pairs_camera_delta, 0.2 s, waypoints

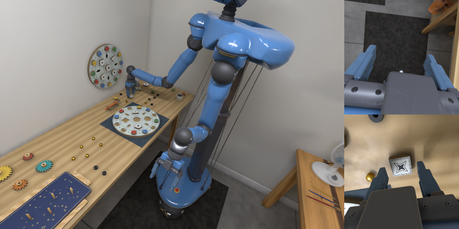R -362 -181 1532, -15 78 60, 48 -47 74, 57. L -42 291 757, -41 90 14, -83 -43 36, 94. Base. Camera 880, 15 -78 -61

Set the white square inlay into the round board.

R: position x=-1 y=+1 z=-1 | L: position x=+0 y=+0 z=+0 | base forward=+0 left=+0 turn_left=+0.0
